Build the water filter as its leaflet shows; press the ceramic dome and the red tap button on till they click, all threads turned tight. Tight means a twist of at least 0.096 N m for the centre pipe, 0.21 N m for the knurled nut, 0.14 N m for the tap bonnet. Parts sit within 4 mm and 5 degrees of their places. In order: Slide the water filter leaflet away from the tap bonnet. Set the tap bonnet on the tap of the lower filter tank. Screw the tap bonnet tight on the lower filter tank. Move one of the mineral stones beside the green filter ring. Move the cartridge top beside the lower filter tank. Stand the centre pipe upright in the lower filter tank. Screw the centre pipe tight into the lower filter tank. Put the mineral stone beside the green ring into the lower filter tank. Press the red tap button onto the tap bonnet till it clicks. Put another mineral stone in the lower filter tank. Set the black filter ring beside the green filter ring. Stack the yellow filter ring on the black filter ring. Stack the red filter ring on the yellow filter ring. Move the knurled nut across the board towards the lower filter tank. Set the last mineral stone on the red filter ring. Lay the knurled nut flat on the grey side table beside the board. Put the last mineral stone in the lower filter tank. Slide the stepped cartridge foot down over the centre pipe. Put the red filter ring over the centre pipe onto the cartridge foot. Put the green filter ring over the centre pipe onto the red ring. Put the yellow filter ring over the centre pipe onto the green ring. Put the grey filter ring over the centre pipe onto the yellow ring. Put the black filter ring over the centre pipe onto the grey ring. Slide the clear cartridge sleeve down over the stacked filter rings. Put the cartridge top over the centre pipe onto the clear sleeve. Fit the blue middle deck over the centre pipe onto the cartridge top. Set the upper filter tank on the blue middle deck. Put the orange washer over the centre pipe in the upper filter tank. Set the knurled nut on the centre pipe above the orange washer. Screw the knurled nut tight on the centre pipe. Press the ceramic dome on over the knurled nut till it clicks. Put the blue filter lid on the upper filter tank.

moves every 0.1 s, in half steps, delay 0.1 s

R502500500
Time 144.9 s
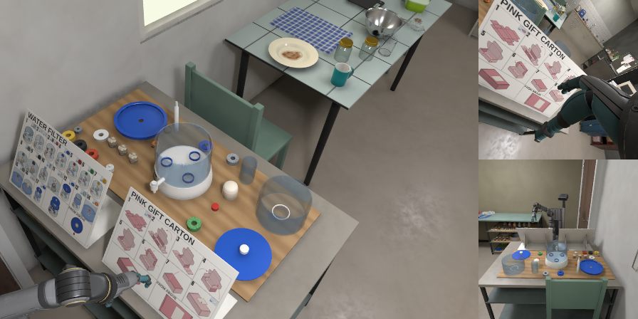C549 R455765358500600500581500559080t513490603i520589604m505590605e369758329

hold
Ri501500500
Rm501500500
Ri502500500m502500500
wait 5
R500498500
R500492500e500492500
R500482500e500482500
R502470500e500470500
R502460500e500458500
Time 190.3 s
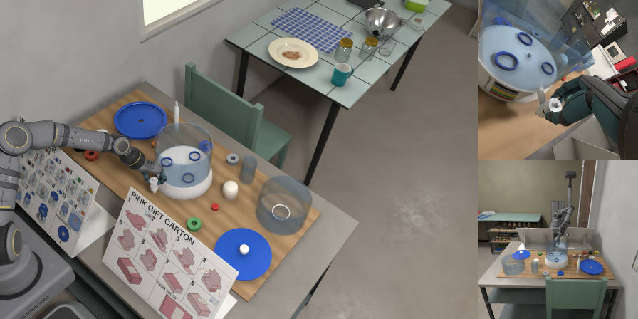C549 R454805478499600500600501501022t512521605i521555605m505556605e371722438

R500498498500624498500
R500498498500622498500
R500498496500608500500t504518495
R500498496498588500500
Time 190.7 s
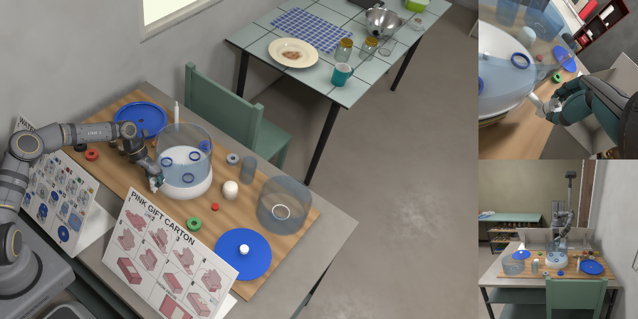C549 R455805478500600501575500434022t511521605i520555605m505556605e376737443

R500498496498556500500
R500498496500530500500
R500498496500512502500
hold
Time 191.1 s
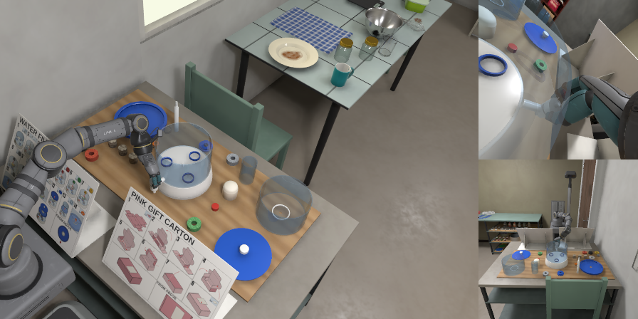C549 R454805478501600500545499411022t512521605i520555606m505556605e388744442

hold
hold
R502498498500498500500t502514496i499493498m500494498
Rt501505499i500498499m500498499
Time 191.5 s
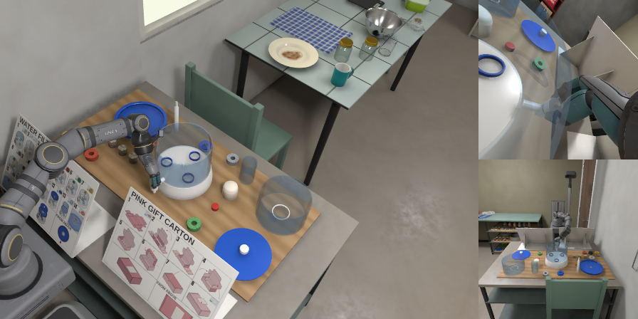C549 R454805478500600500544500410022t513520605i520555606m505556605e389744442

Rt500499500i500501500m500501500
R502498500502494500500t500499500i500501500
R502500500502476500500t500499500i500502500m500502500
R500500500500454500500t500498500i500503500m500503500
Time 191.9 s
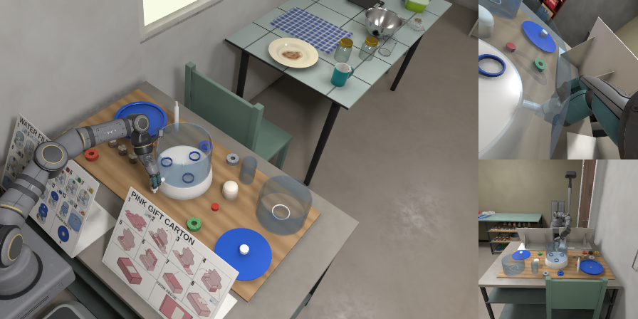C549 R454805478500600500545500411026t512518605i521557606m505557605e389744442

R500500500500424500500t500495500i500507500m500506500e410456505
R500500498500402500500t500495500i499507500m500507500
R500498498500386500500t500497500m500505500
R500498498500380498500m500502500
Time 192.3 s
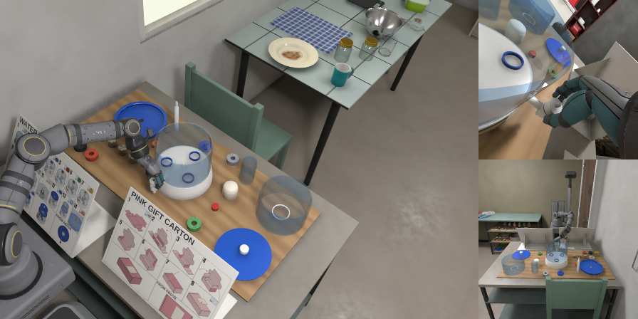C549 R455805478500600501576501435037t512514605i520564606m505564605e378738443

R500498498500376498500
R502500498500380498500
R502500498500392498500t500501500
R502500498500412498500
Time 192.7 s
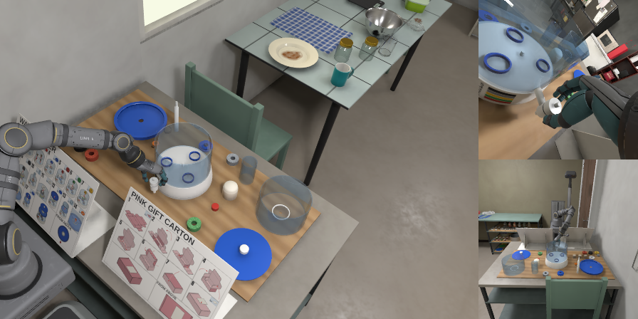C549 R454805478499600500599501487039t512513605i520565606m505565605e370724439

R500498500500442498500
R500496502
hold
hold
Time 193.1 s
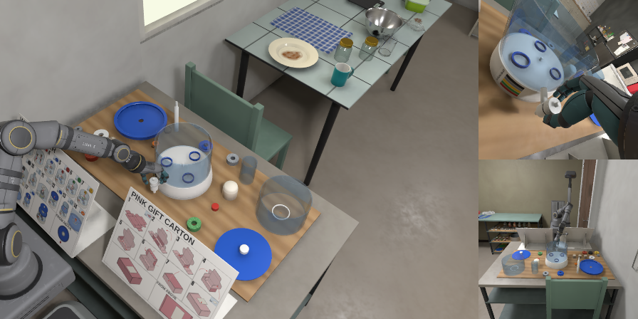C549 R454805478500600500596500526038t512514605i520565606m505565605e376714433

hold
hold
Rt500506500i500495500m500495500
hold
Rt500506500i500494500m500495500
